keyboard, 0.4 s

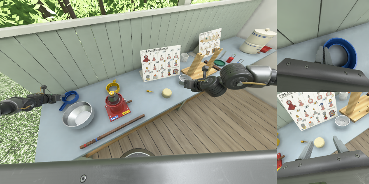R 319 441 434, -6 64 76, 100 0 8, 66. L -654 645 473, 6 70 71, 100 0 -8, 4. Base. Camera 1449, 0 78 62, 100 0 0

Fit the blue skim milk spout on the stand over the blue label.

L> d23 r51 w2 e1 x4
